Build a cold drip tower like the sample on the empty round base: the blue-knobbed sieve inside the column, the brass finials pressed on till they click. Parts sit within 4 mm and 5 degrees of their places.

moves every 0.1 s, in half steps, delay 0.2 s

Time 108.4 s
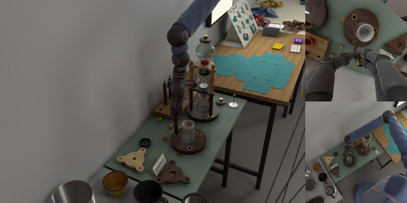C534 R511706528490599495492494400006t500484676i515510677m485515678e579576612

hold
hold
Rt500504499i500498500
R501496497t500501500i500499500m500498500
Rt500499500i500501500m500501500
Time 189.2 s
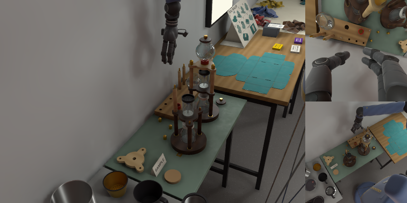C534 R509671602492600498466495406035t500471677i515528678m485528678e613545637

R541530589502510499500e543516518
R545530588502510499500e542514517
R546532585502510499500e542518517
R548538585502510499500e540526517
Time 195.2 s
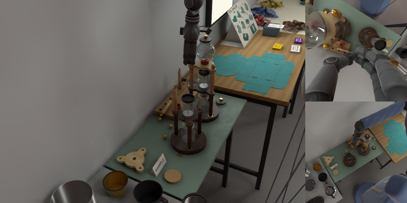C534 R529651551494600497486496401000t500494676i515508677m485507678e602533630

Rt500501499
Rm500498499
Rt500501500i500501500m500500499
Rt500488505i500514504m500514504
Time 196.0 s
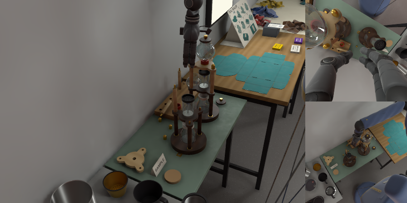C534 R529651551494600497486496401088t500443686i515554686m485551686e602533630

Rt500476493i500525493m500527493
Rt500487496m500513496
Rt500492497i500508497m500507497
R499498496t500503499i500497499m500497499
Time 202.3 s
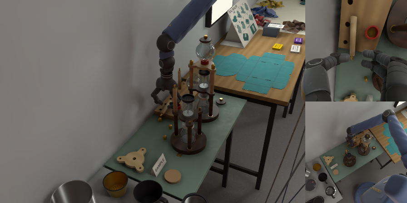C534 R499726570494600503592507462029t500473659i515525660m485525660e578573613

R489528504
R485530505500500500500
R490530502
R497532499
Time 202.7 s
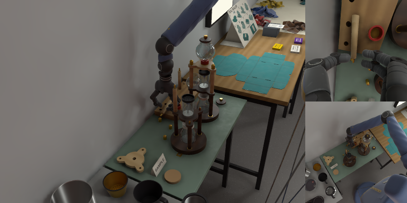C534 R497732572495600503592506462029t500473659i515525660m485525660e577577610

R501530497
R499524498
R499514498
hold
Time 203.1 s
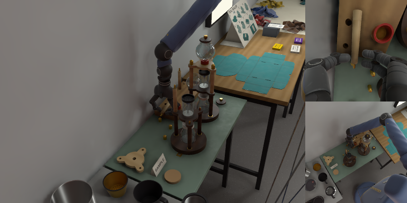C534 R496738572495600503592506462029t500473659i515525660m485525660e576582608

Ri500501501
hold
Rt500504500i500497501m500496500
Rt500505500i500496501m500495500
Rm500495500
Rt500504500i500496501m500495500
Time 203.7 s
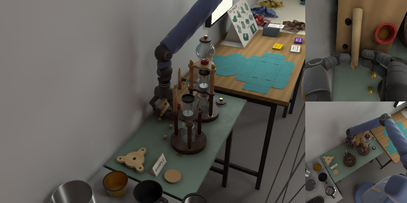C534 R496739572495600503592506462025t500475659i515523659m485523660e576582608

Ri500496501m500495500
Rt500503500i500496501m500495500
Rt500498499i500495500m500500499
Rt500501499i500499500m500499499
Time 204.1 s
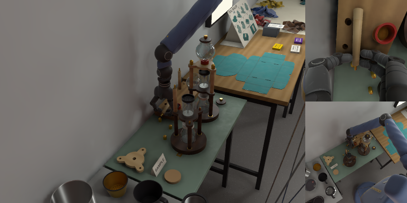C534 R496739572495600503592506462016t500479659i515519660m485518661e576582608

Rt500505497i500498499m500496498
R501498497t500509496i500497498m500494497
Rt500509496i500496498m500493497
R503492497i500494498m500493497
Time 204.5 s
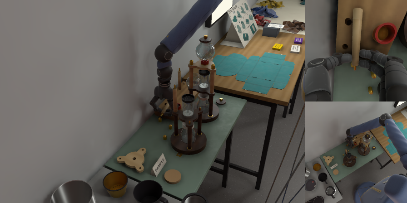C534 R496739572495600503592506462015t500480659i515517659m485517660e576583608

R505486496
R503484497
R503482497m500493497
R505482496
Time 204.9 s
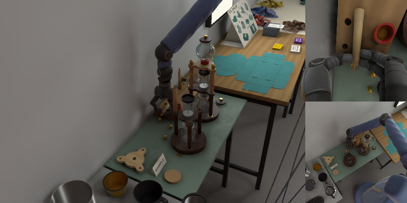C534 R497738571494600503592506462014t500481658i515517660m485516660e576581609

R504482494
R504482494
R503482497
R503484497
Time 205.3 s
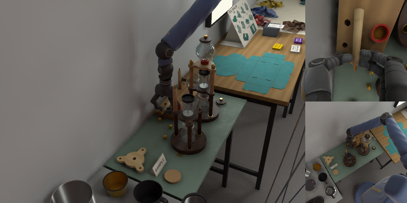C534 R497735571494600503592507462014t500480659i515517660m485516660e577579610

R504486494
R502490495
R501494497
hold
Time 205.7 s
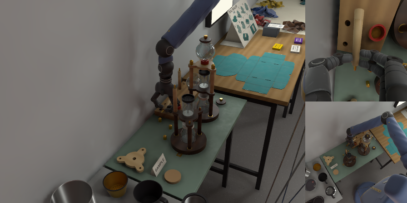C534 R498732571494600503592507462014t500480659i515517660m485516660e577578611

hold
R501478497
R501456496e500472506
R500432494e505456513
R500416489e505452513
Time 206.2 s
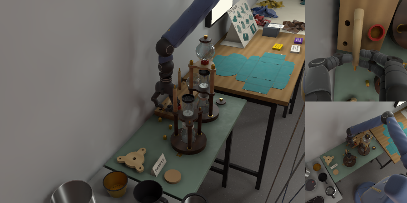C534 R498729571494600503592507462014t500480659i515517660m485516660e578574612

R503402486e507444514
R501394478e507438512
R501392474499500498500e503438508
R501394468
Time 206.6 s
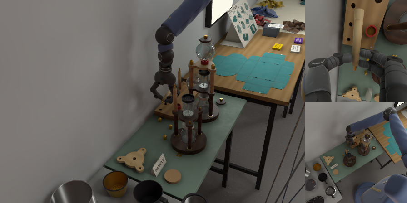C534 R498710569494600503592507462013t500480659i515517660m485516660e580561616

R501394461
R505400456500502500500e496444495
R506404453499506509500i500494497m500493498e511448507
R508414452497512516500
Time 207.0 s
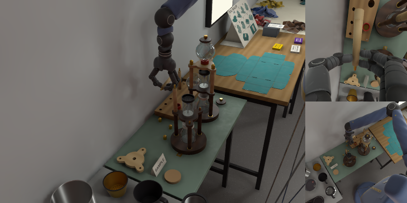C534 R498688562494600503592507461013t500480659i515517660m485516660e580548616

R510426458496518523500
R513444461492520526500
R514450463491520529500
R515456465491520529500
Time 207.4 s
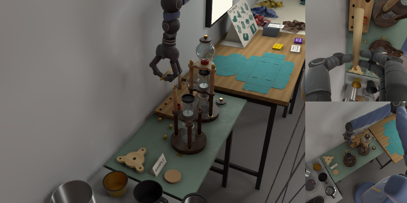C534 R500671553480598502586519452013t500480659i515517660m485516660e588542622

R513460465489520529500
R516462467489518529500e548514532
R521466469488518530500e548516532
R521470469487518528500e551528530
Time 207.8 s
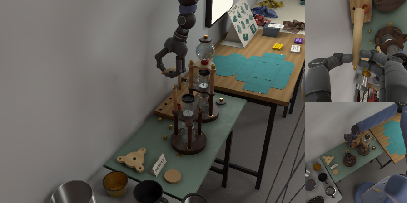C534 R502662546459591500571532438013t500480659i515517660m485516660e597543628

R525472470485516529500e555538533
R525472470485516529500e558544530
R528476471483516530500e564552534
R528476471483516530500e570566534
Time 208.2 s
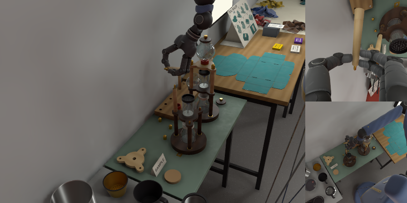C534 R506656539440580499555539426013t500480659i515517660m485516660e607550634

R533486473483514530500e585586535
R535486474481512530500e603596533
R533488479484510525500
R528492483487506522500
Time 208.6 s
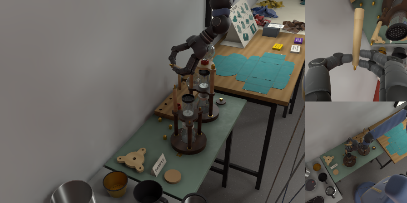C534 R512651534424565497537539415013t500480659i515517660m485516660e621564640

R524494485487506522500
R525496487486506520500
R526498489488504519500
R526502489489504521500e574606486
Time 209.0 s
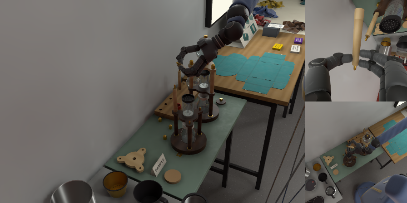C534 R518649531416554496525534409013t500480659i515517660m485516660e637583642

R527504492487506522500e563600479
R531508493485506524500e552594475
R537514491484506527500e547588472
R542522491481506530500e552588466
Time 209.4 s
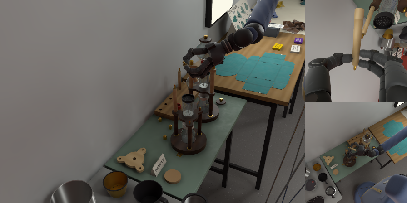C534 R524649529410542495518527405013t500480659i515517660m485516660e649603638

R543530491480508533500e556586467
R542542493478506534500
R536550493477504532500
R527562492479504531500
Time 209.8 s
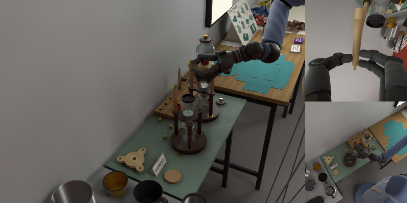C534 R533654527403523494509514401013t500480659i515517660m485516660e659620631

R519568493482502528500
R511558494489500517500
R504542494
R501522496
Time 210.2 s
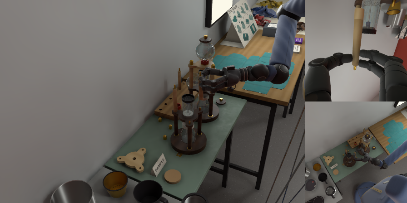C534 R538667527400502494506501400013t500480659i515517659m485516660e665631624

hold
hold
hold
R499506496503502501500
R498516494503504503500
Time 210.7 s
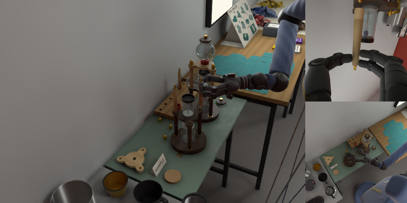C534 R538671527400501494506500400013t500480659i515517659m485516660e665633623

R499520496
R501520496
R501520496
R501518497
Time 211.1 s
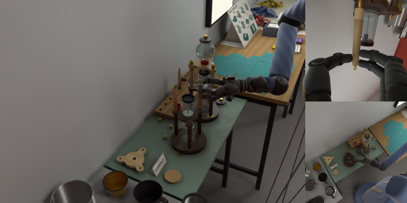C534 R537675527400499496504501400013t500480659i515517659m485516660e665636621

R501508497
hold
hold
hold
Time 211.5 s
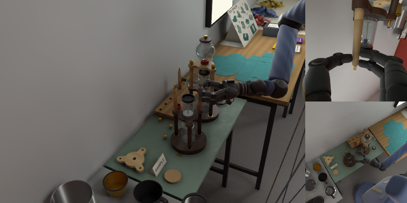C534 R537678526400499496504501400013t500480659i515517659m485516660e665637620

Rt500504498i500496498m500496498
Rt500501500i500499500m500499500
Rt500499500i500501500m500501500
Rt500498500i500503500m500503500
Rt500496500i500504500m500504500
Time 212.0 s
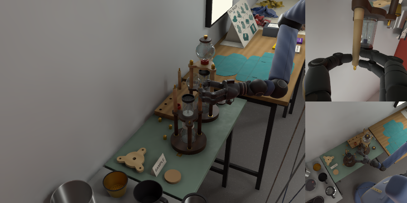C534 R538678526400500496504501400016t500479659i515518660m485517661e665637620

Rt500493500i500508500m500509500
Rt500494499
Rm500506499
hold
Ri500501500
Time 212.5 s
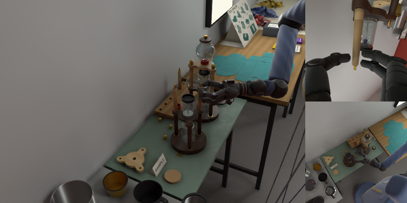C534 R538678526400500496504501400030t500472659i515525660m485525661e665637620

hold
hold
R506498498
R514498497
R523498498
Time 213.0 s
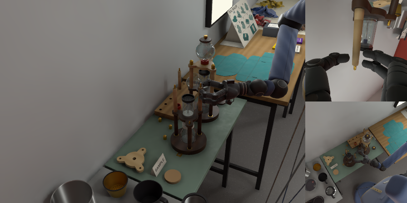C534 R538678526400500496504501400032t500472658i515526660m485527660e665637620

R529498498
R531498497
R527498499
R521498499
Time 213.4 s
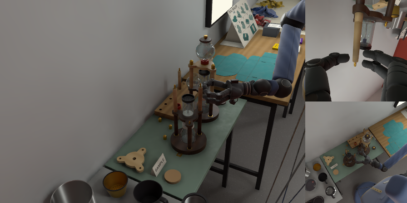C534 R544679527400500496504501400032t500472658i515526660m485527660e670637621

hold
hold
hold
R499486496501500496500
